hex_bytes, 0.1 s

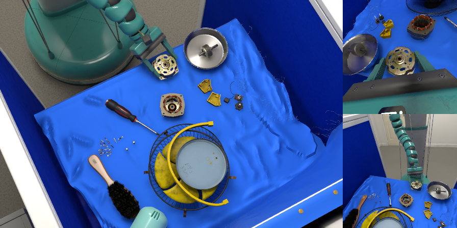R 16 1595 614, 60 59 -54, -67 0 -74, 76. Camera 1638, 2 96 27, 100 -2 0

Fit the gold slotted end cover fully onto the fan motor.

8C286381A78B7CF861660
